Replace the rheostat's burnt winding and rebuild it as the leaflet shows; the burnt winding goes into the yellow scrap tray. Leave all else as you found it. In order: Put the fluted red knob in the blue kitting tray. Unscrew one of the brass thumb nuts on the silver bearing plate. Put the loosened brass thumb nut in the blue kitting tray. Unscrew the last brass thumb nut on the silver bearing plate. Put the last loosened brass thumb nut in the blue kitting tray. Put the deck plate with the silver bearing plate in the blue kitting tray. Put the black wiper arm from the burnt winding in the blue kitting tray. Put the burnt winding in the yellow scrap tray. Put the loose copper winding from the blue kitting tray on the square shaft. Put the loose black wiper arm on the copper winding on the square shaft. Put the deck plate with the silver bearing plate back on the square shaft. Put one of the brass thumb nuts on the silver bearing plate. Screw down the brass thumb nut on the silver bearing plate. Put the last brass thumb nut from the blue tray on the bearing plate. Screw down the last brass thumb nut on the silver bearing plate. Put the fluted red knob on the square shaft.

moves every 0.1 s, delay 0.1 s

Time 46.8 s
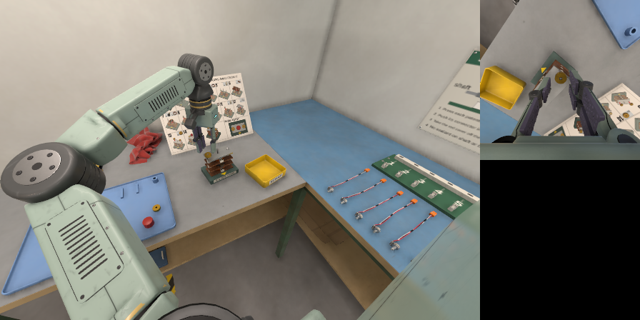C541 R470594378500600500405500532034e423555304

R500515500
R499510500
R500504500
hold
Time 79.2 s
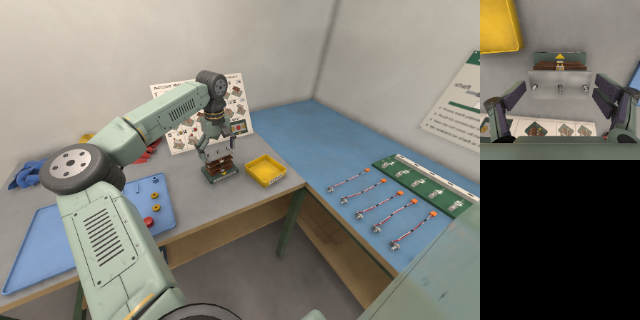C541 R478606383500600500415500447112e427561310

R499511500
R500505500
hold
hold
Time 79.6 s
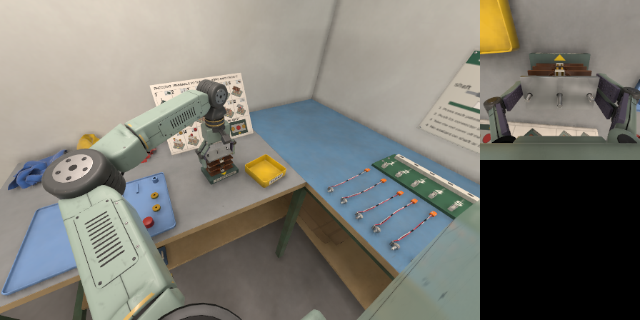C541 R478611383500600500415500447112e426563310

R500500500500500500460
R500500500500500500460
R500500500500500500460
R500500500500500500460
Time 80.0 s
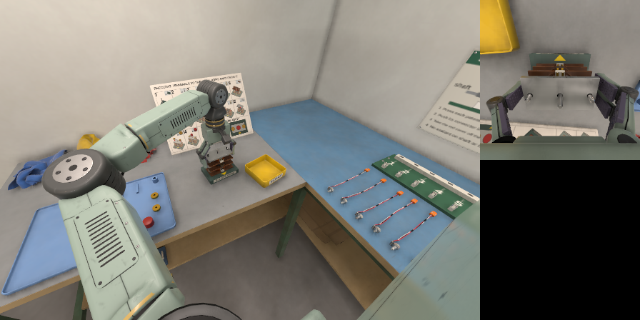C541 R478611383500600500415500447106e426563310

R500500500500500500460
R500500500500500500490
R500500500500500500490
R500500500500500500490
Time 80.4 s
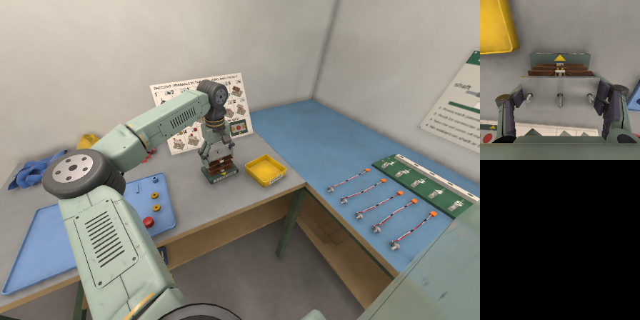C541 R478611383500600500415500447097e426563310

hold
hold
R500496500
R500491500
R500483500
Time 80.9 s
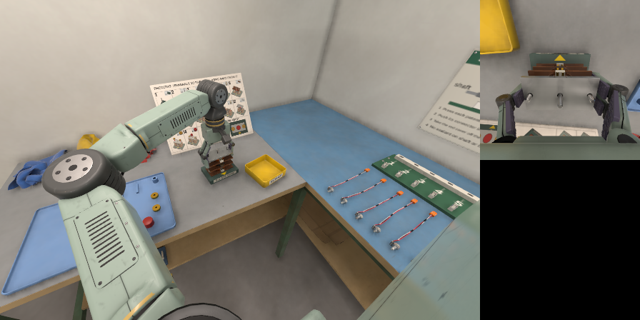C541 R478611383500600500415500447097e426563310

R500479500
R500476500
R500476500
R500476500
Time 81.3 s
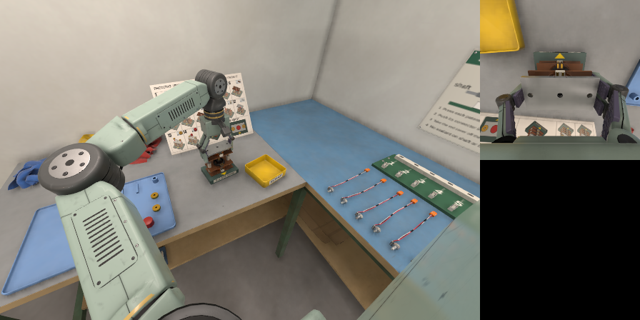C541 R478603383500600500415500447097e428559310

R499477500
R498478499
R494480498
R484486495500501500500
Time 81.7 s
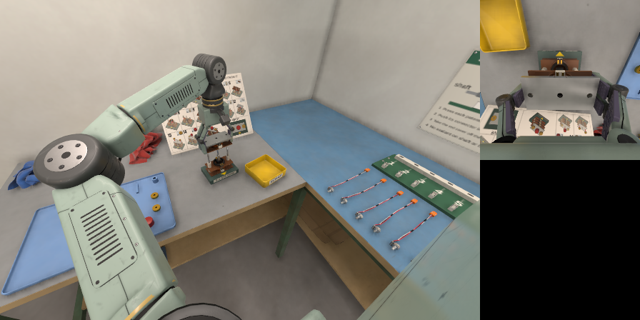C541 R478594383500600500415500447097e429554310

R474494491
R463500488500501500500
R456503485500502500500
R451505484500502500500e476496468
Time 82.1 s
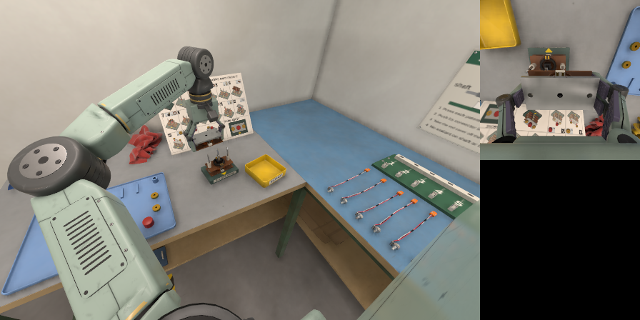C541 R468590380500600500414500448097e424554305

R448508483500502500500e477495466
R448511483499502500500e478502467
R450516483499502500500
R450519483500502500500
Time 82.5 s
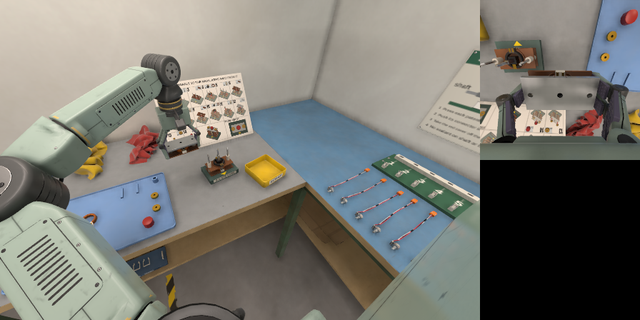C541 R447593374500600501413501451097e414554292

R451520484500502501500
R452519484500502501500
R453520484500502500500
R452520484500502500500
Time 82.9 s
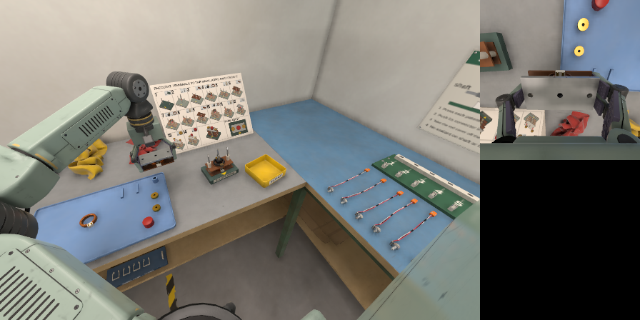C541 R426602367500600500411500454097e406559281

R452520484
R455519485500501501500
R461518487500502501500
R473519491
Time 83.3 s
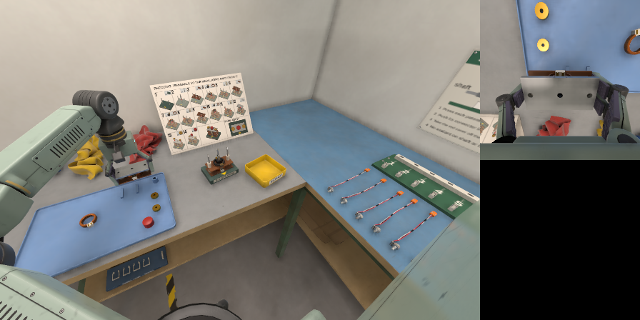C541 R407610361501600500410501456097e402565272

R483522494
R493518498
R498513499500500500500
R500506500
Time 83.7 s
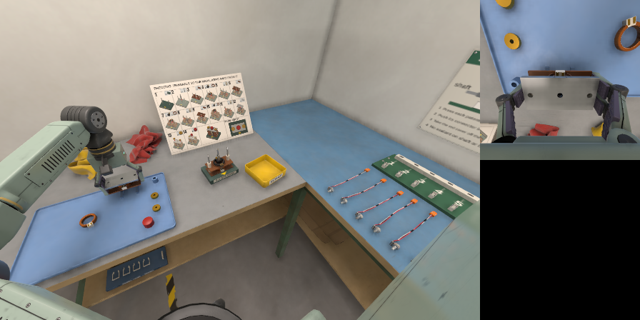C541 R398619358500600500410500457097e400569268

hold
hold
hold
R501502500
R500506500
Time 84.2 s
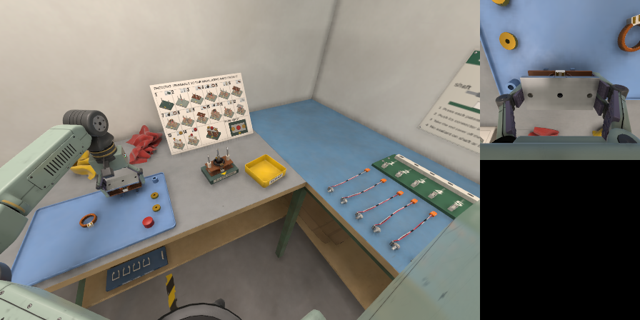C541 R398621358500600500410500457097e400570268

R500510500
R500511500
R501509500
R500506500500500500514
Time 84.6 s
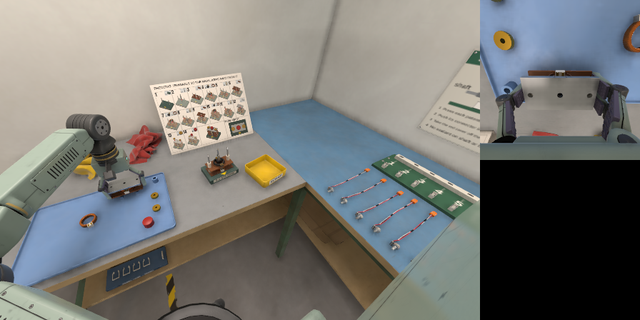C541 R398624358500600500410500457097e400572268

R500503500
hold
hold
hold
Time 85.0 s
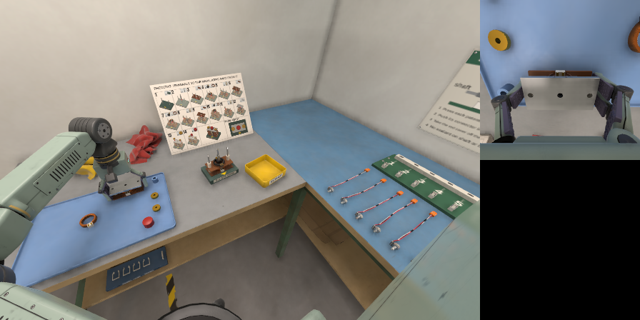C541 R398626358500600500410500457107e400572268

hold
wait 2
R500494500
R500486500
R501475500
